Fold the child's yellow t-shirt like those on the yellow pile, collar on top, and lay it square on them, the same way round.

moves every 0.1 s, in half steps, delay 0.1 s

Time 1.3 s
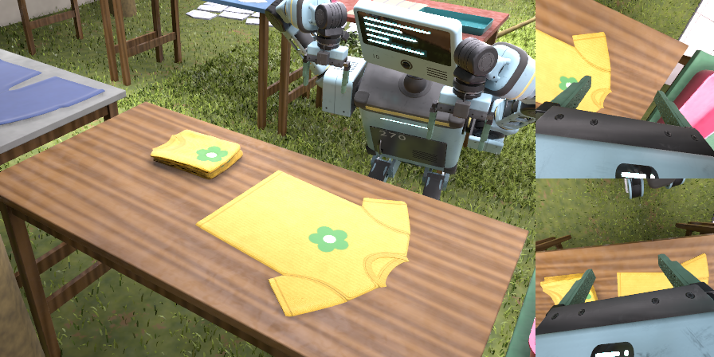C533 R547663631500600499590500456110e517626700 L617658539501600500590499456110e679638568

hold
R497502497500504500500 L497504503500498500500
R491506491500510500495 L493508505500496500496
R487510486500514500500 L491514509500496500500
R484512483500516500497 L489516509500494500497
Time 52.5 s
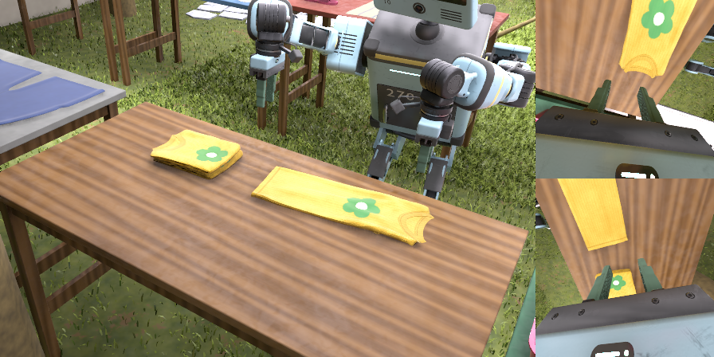C533 R502647575495599489457487411046e511619654 L595663525500600499544501590047e656627568

R502438505496500502500e506450508 L500462500e491462510
R502438505495500502500e505450511 L499462498e491462510
R503448507e503456512 L500472500e492468508
R502466505498500501500e500468509 L500486500e496478506
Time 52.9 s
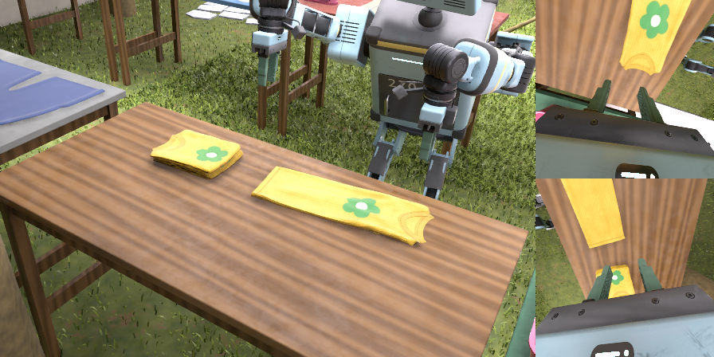C533 R502634577493599485457484411046e512609656 L595655524500600499544501590047e655620570

R500484500
hold
hold
L500496500500500500500
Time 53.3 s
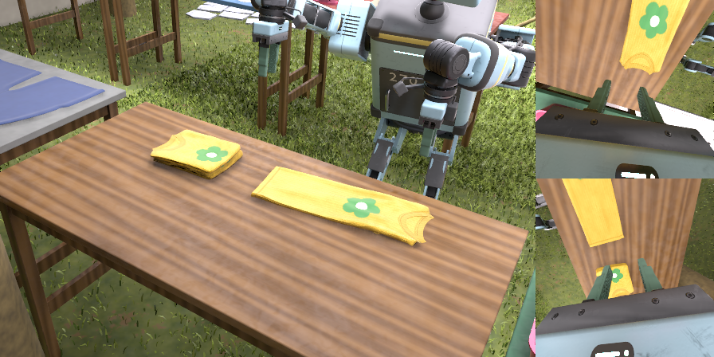C533 R502631577493599485457484411046e512607656 L595655524500600500544500590047e655619570

hold
L500498500
B504496500
B511490500
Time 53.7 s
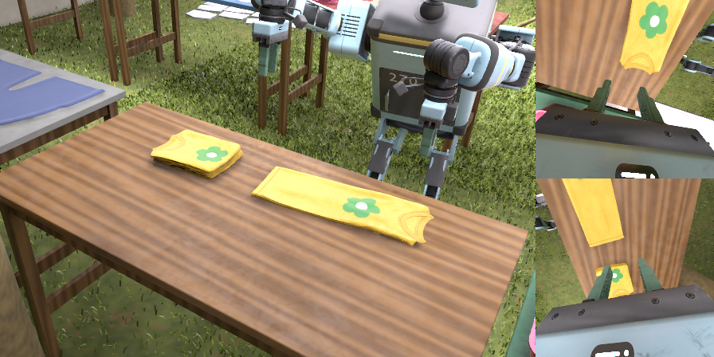C533 R502631577493599485457483411046e511607656 L595654524500600500544500590047e654619570

B519482500
B526476499
B531471499
B534468499
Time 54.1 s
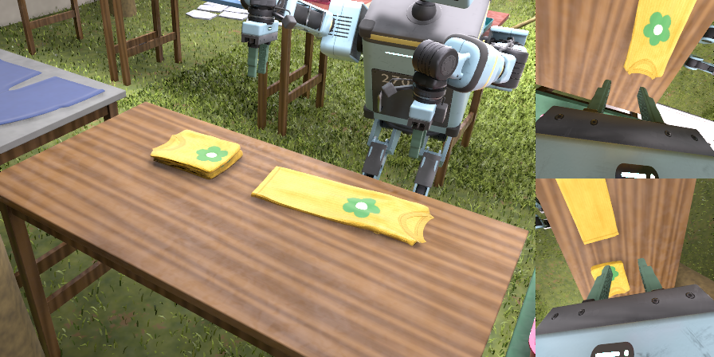C533 R491630573493599485457483411046e498607651 L584654520500600499544501590047e641619565

R500500500 B534468500
B532470500
B528474499
B523479499
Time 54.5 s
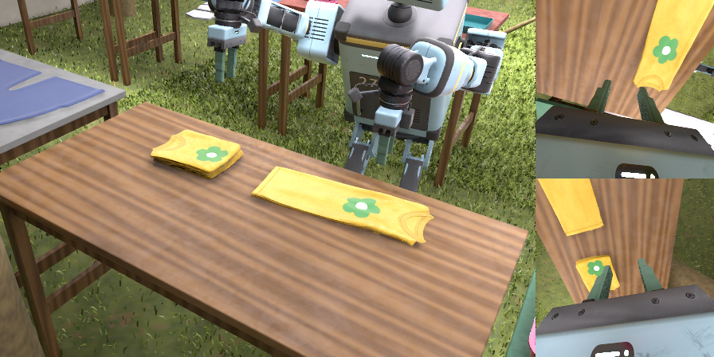C533 R472631566493599485457484411046e480607644 L565654513500600500544500590047e622619558

B515486500
B507494500
hold
hold
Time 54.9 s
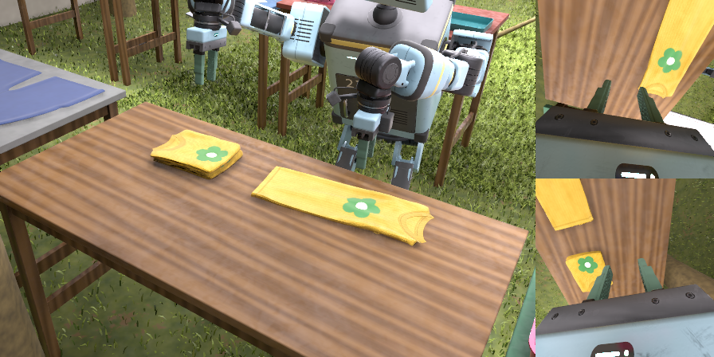C533 R464631563493599485456484411046e474607642 L557654510500600500544500590047e617619556

hold
hold
hold
hold
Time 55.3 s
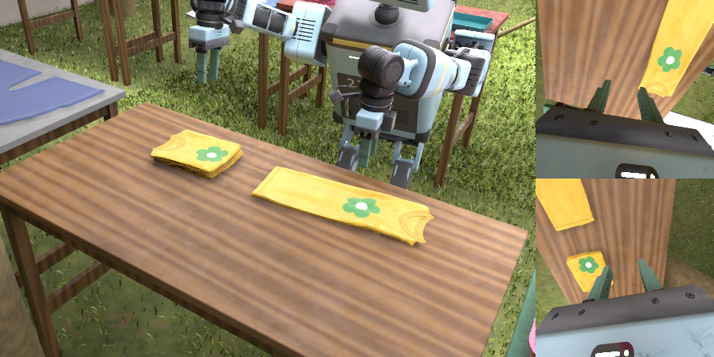C533 R465631563493599485457483411046e475607642 L558654510500600500544500590047e617619556

hold
hold
hold
R498496501498502501500
R495492502496504502500
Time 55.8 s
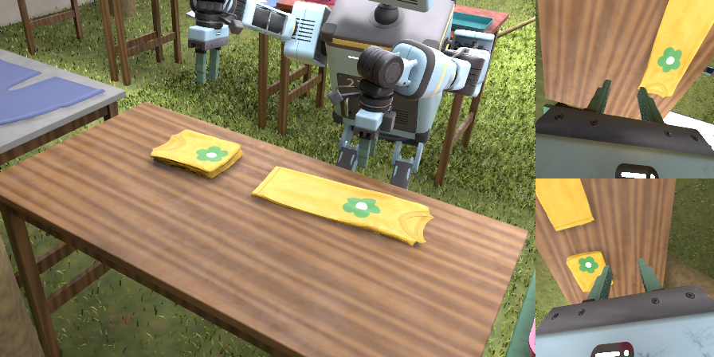C533 R465631563493599485456483412046e475607643 L558654510500600500544500590047e617619556

R493490503495504502500
R490488502495504502500e498488516
R488484503492506501500e499480518
R487480506490508502500e496480521
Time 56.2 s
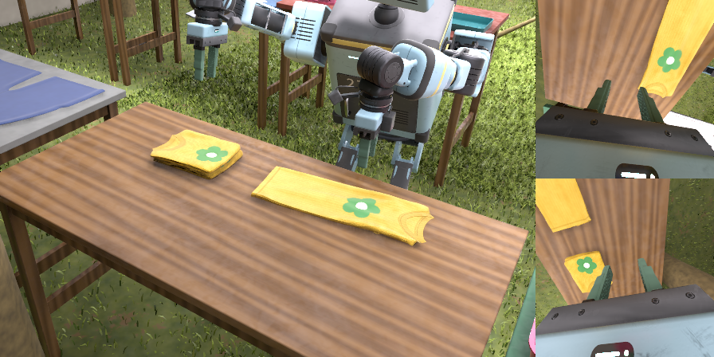C533 R463628564491598481454479414046e474604646 L558654510500600500544500590047e617619556

R486480508490510502500e494482527
R484478509488512503500e495480528
R481478511487512501500e495480533
R479476512485512500500e495480537
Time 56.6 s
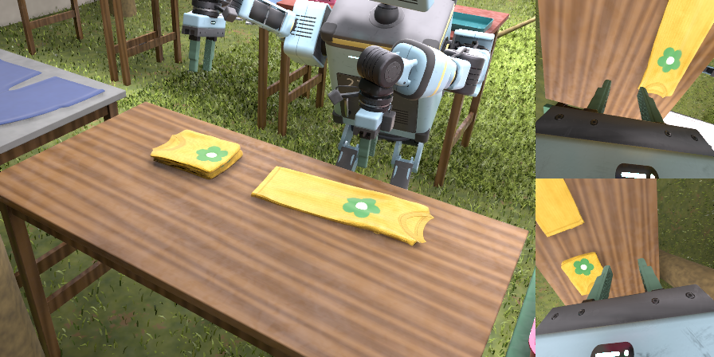C533 R460624566487596474448471420046e473600652 L558654510500600500544500590047e617619556

R478474514482514499500e494476540
R475476518482516499500e493480544
R474474520481518497500e493482549
R473478523481518496500e494482551
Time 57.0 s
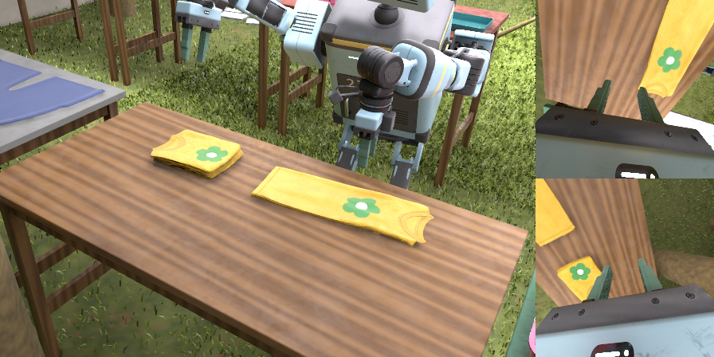C533 R455618569484592463439462431046e472596662 L558654510500600500544500590047e617619556

R472480526479518492500e495482557
R473482527478520490500e495486559
R472482530477522488500e494490562
R471486533476522485500e495494563
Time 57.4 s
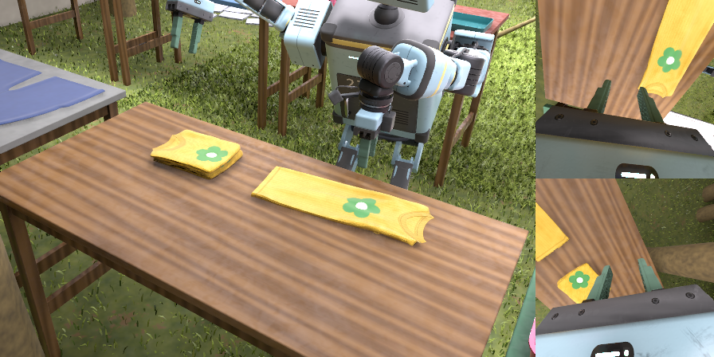C533 R449614575483586451427456447046e471593675 L558654510500600500544500590047e617619556

R473490532475522483500e496498565
R473494534473522479500e495504568
R476496535472522475500e496508570
R478502534470524472500e496514570
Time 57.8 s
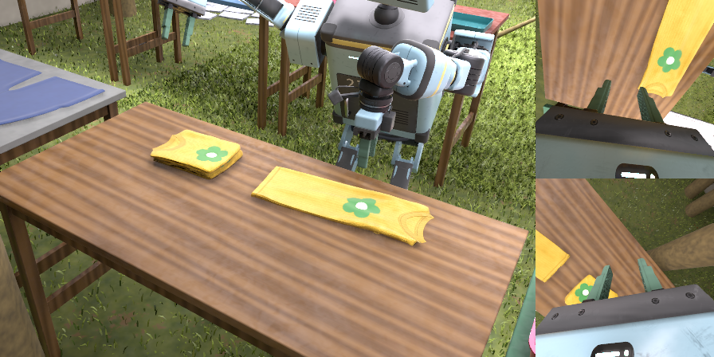C533 R443612582486577438414459469046e470593689 L558654510500600500544500590047e617619556

R480506533468524468500e496518570
R483510531469522465500e497524567
R489514529468522462500e495532563
R492518526468522457500e495538559
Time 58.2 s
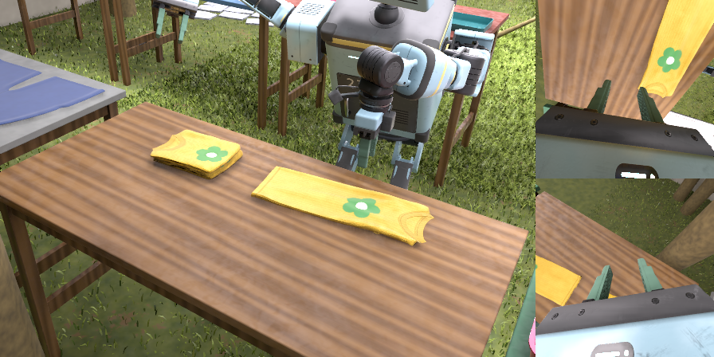C533 R439614589491563423403477493046e469598704 L558654510500600500544500590047e617619556

R495522524469520455500e494544555
R496532521472520451500e491552550
R502544519474518446500e489562544
R509562516479516442500e486574537
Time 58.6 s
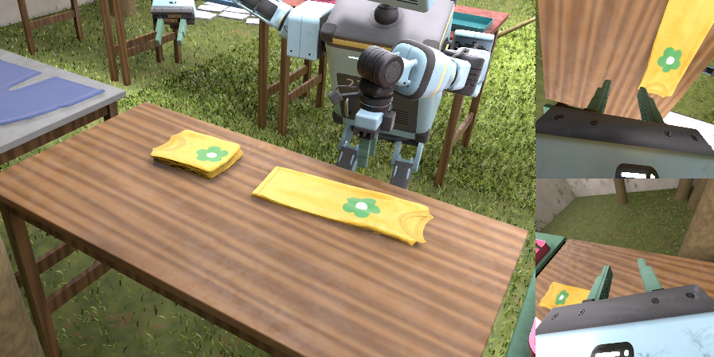C533 R438620594497546411401513510046e467610715 L558654510500600500544501590047e617619556

R519578509488512439500e483584525
R534596498498506437500e478598510
R553610485507498438500e476602491
R572614475513490442500e478604475
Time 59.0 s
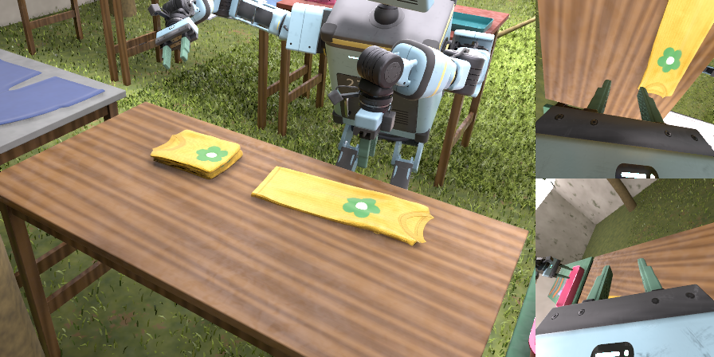C533 R444638595510538408419557515046e463630717 L558654510500600500544501590047e617618556

R589612469520486447500e481602462 Le498502501
R603602465524484455500e485594452
R624592458528478459500e486586434
R630586458531476467500e490580419
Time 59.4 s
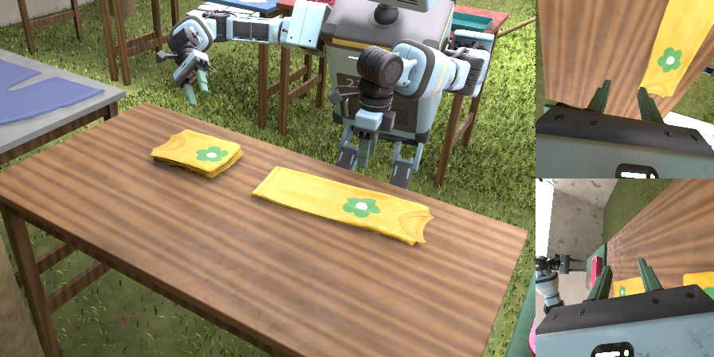C533 R464661588535543417444581518046e459650707 L558654510500600499544501590047e617619556

R631570460532476473500e495568415
R638560465532474479500e500556410
R638548472531474486500e504544406
R640542475532476493500e508534400
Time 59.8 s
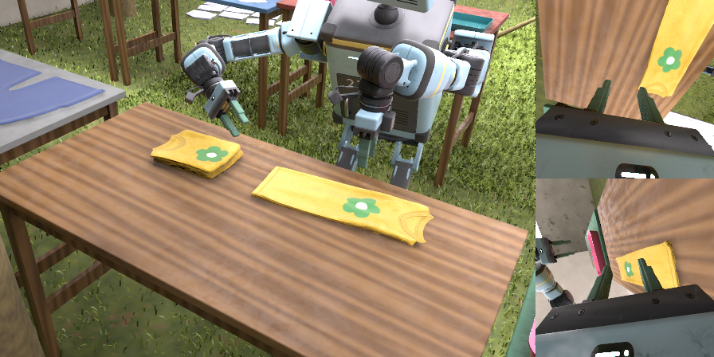C533 R494676579558551437455585528046e459663687 L558654510500600499544500590047e617619556

R637536483532476499500e514524398
R629530489531476506500e516512399
R620526495527480512500
R613524503525482517500
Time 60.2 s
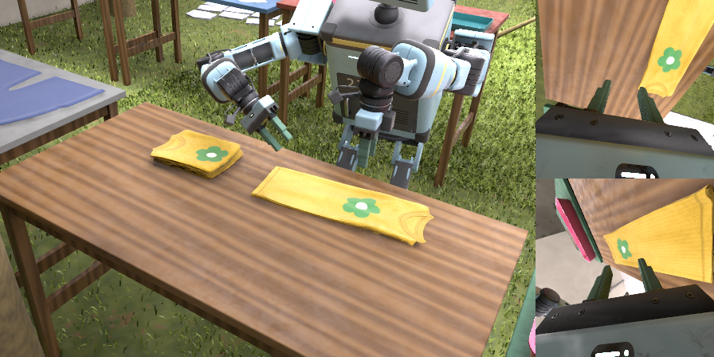C533 R523684575566564462449576539046e462667665 L558654510500600500544500590047e617619556

R602520507523484523500
R589520509520486526500e532480409
R579518511517488528500e534472413
R569516513513490529500e535470421
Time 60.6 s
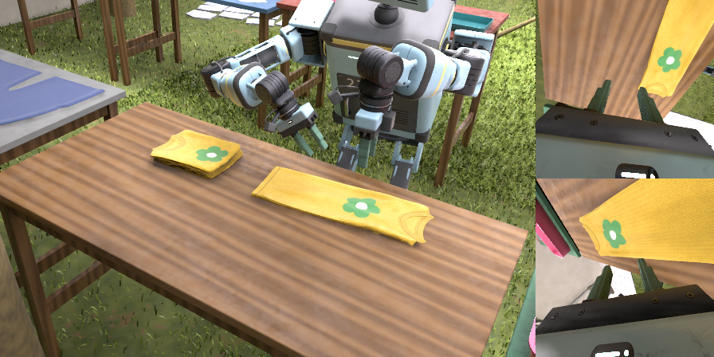C533 R544688577557580481432559544046e469663645 L558654510500600500544500590047e617619556

R560516513509492531500e539468426
R551512512506496532500e542464431
R542512512504498533500e540466438
R535512509501498532500e541466445
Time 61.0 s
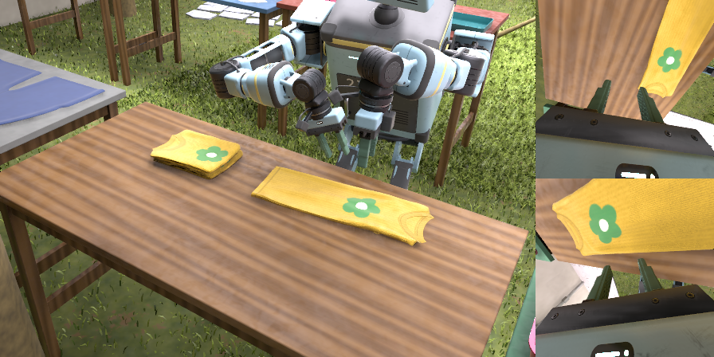C533 R557691579537592489418538543046e478656630 L558654510500600500544500590047e617619556

R527510508498498529500e540466452
R522506506495500528500e540462456
R518506505494500527500e536466462
R512504503493502525500e535472469
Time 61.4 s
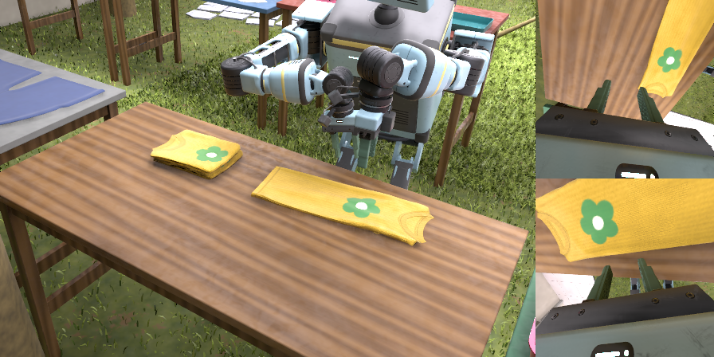C533 R562693581515598487412519542046e486648620 L558654510500600500544500590047e617619556

R510504502493502523500e532474473
R507502501492502521500e529474476
R505502502493502518500
R504498500493500514500
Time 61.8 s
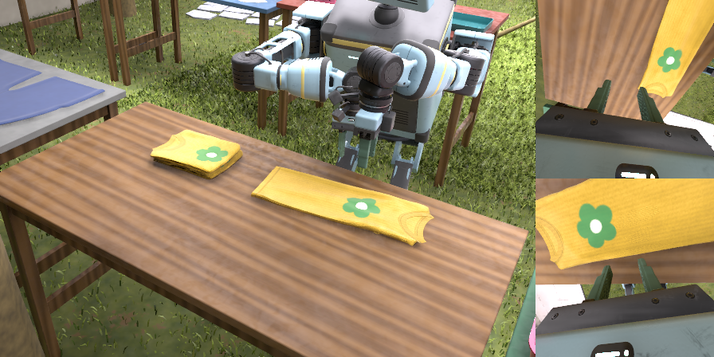C533 R564694581498598481410507543046e493643615 L558654510500600500544500590047e617619556

R504500500494500511500e518482487
R502500499495502509500
R502500499496502506500
R500500500498500505500
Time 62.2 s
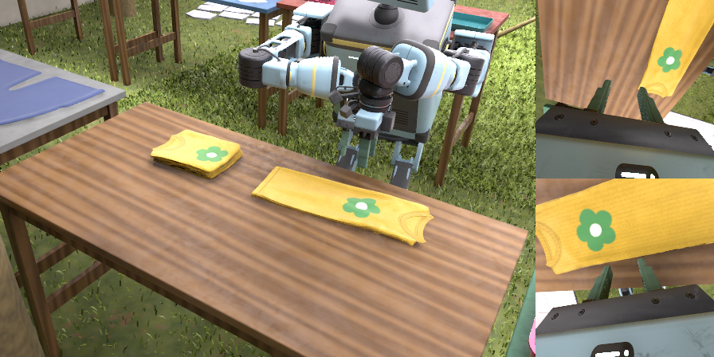C533 R565694581490597477410501544046e496640613 L558654510500600500544500590047e617619556

hold
hold
R500502500 L497506503501506502500
L495512509501512502500
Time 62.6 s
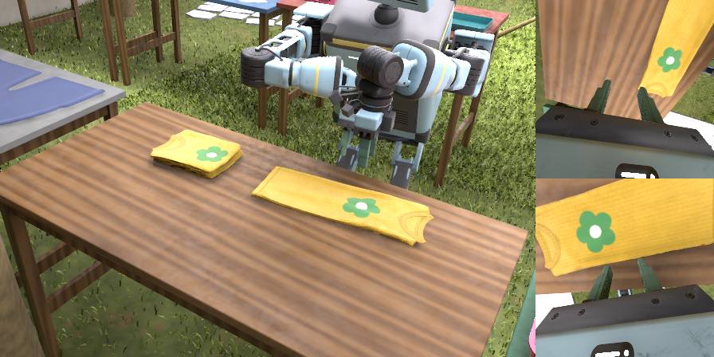C533 R565694581488597477410500544046e497640613 L558654510500600500545501589047e618619556

R500504500 L494518511503518501500
R500506500 L493518514503520503500
R500506500 L491520515503520503500
R500506500 L491524515503522503500
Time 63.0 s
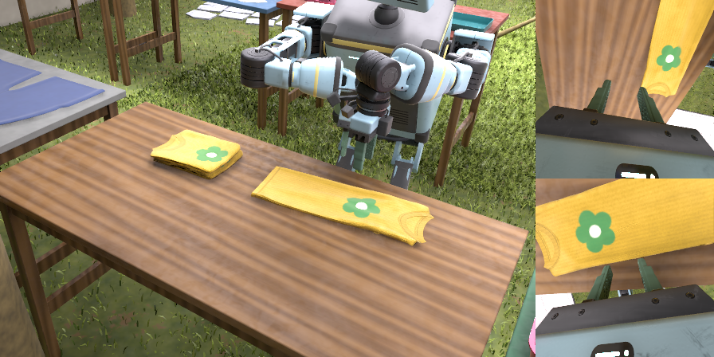C533 R565695581489597477410500544046e496641613 L556658513498600502556500583047e620621554

R499508498 L490526517503526503500
R499510498 L491526519503526503500
R499512498 L492530521506528504500
R500512500 L490532522506530504500
